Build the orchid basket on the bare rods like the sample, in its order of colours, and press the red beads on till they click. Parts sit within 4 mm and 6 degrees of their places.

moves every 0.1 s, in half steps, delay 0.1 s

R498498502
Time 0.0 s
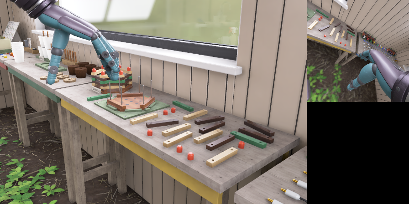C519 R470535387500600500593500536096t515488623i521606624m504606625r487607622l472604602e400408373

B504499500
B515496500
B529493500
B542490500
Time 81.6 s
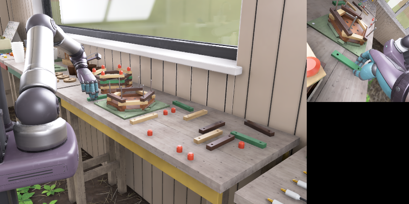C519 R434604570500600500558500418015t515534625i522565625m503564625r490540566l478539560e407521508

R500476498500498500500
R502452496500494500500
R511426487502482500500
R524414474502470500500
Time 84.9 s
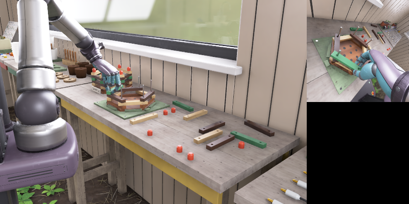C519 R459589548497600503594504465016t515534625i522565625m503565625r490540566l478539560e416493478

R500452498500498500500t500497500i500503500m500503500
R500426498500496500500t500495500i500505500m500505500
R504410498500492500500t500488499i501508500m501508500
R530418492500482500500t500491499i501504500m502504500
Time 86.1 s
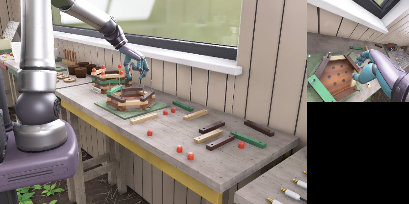C519 R489574543497600501600503502033t515522624i524571625m506570625r490540566l478539560e425488466

R613546476502466496500
R613544476502466498500
R613544476502466498500
R615544478502466498500
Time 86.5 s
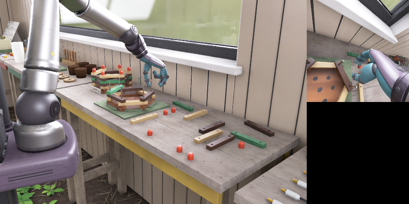C519 R512583539498600499597502525033t515522624i524571625m506570625r490540566l478539560e437490470

R613546478502466496500
R611544478502466498500
R603540479502468498500
R583532482502474498500
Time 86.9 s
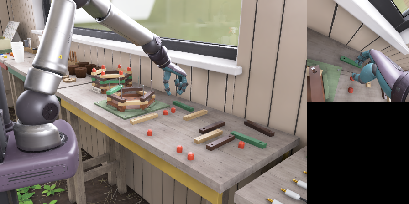C519 R530590536499600499590501543033t515522624i524571625m506570625r490540566l478539560e449493471

R559522486502482498500
R534512492502490498500
hold
hold
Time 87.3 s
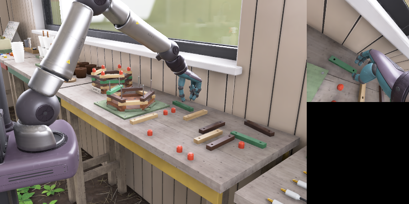C519 R543595533500600500584500554033t515522624i524571625m506570625r490540566l478539560e462498468

hold
hold
R498516498
R498534498
R496548498
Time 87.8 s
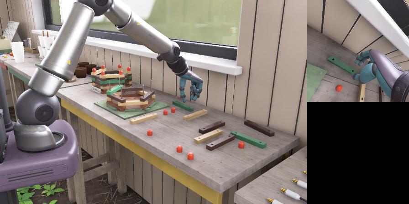C519 R543596533500600500584500554033t515522624i524571625m506570625r490540566l478539560e463498468

R498546498
R498532498
hold
hold
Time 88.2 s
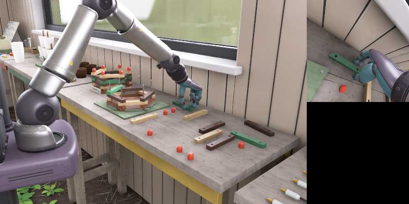C519 R543604533500600500584500554033t515522624i524571625m506570625r490540566l478539560e465500471

hold
Rt501508500i498497500m498496501
Rt501509500i498496500m498495500
Rt501510500i499496500m498495500
Rt501510499i500495499m499494498
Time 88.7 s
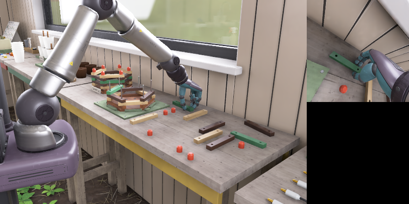C519 R543604533500600500584500554025t515528624i522568625m504567626r490540566l478539560e465501471

Rt501511498i500495499m500494498
Rt501513497i499495499m500494498
Rt500514496i499496500m500494498
Rt499514496
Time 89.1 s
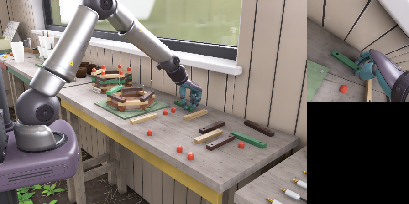C519 R543604533500600500584500554016t516534624i522566625m504564625r490540566l478539560e465501471

Rt499514496
Rt498514496
hold
hold
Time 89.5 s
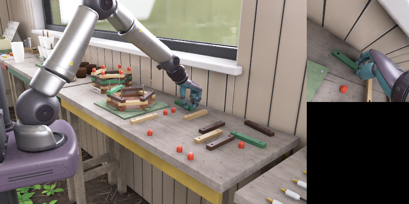C519 R543604533500600500584500554015t516536625i522567626m503565625r490540566l478539560e465501471

R498478496
R496456498
R484430505500496502500
R467416514500494502500
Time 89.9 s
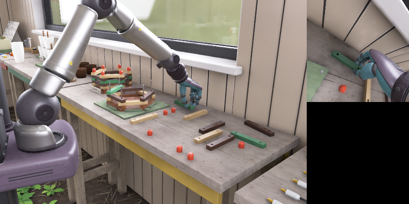C519 R543601533500600500584500554015t515536625i522567626m503566625r490540566l478539560e464499470

R442416528500492502500
R422422537500492502500
R413428542500492502500
R411430542500492504500
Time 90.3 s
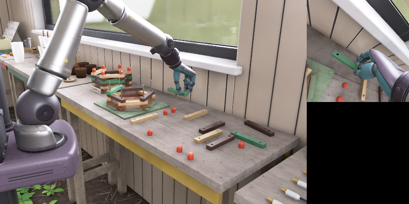C519 R534587538499600500582501558015t515536625i522567626m503566625r490540566l478539560e456494466

R409432544500492504500
R407436546500492504500
R407448546500494502500
R409462544500494502500
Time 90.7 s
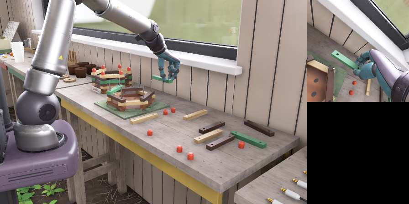C519 R518575546497600500579502562015t515536625i522567626m503566625r490540566l478539560e447490463

R422478535500494502500
R442488526
R467494514502498502500
hold
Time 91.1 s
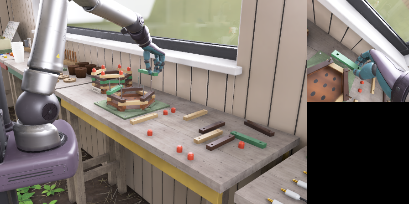C519 R504570553496600500577503564015t515536625i522567626m503566625r490540566l478539560e441488463

hold
hold
R498510496504496498500
R496522494506494496500
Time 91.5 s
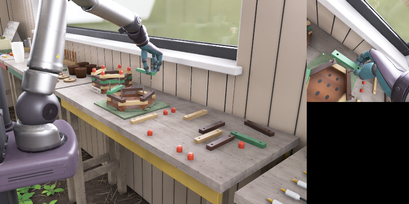C519 R502570554496600501576503565015t515536625i522567626m503566625r490540566l478539560e441488463

R494530494
R496528496
R498528498
R500530498
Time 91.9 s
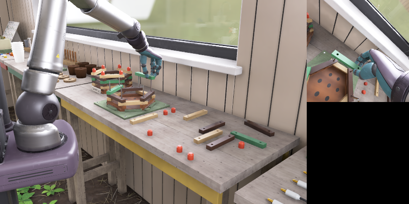C519 R501575554498600503575500567015t515536625i522567626m503566625r490540566l478539560e441488463

R500544496
R500554496
R498558496
R498548498
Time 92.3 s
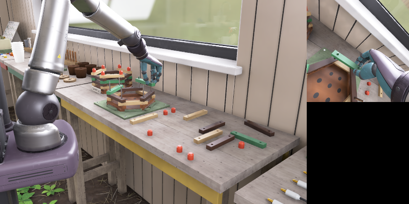C519 R502584554498600503575500566015t515536625i522567626m503566625r490540566l478539560e442489465

R498530498
hold
hold
hold
